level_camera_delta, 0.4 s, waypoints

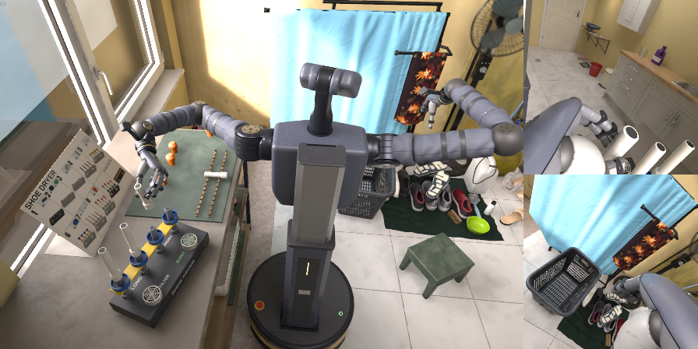R 669 852 1206, 0 100 0, 11 0 99, 96, tips 15 -12 123, 21 106 124, 4 106 125, -13 107 122, -28 104 102. L -370 783 731, -30 51 -81, -92 6 39, 16, tips 15 -30 124, 24 -61 125, 7 -62 125, -10 -42 56, -22 -41 51. Base. Camera 1113, -1 70 72, 100 1 0

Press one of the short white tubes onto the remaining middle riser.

L501557480491489511485t501486496i499507498m500507497r500500500l500500500 B500500500
